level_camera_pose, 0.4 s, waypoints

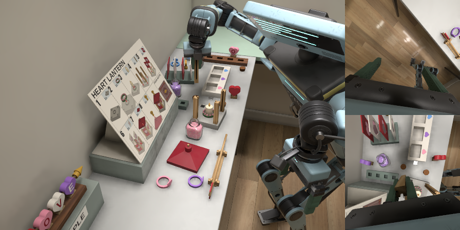R 84 676 1215, 0 96 28, 100 -2 4, 18. L 282 621 494, 0 100 0, -22 0 97, 110. Base. Camera 889, -2 61 79, 100 3 0
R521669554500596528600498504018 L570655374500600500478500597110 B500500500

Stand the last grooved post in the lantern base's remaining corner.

R525670550488596525587498549000
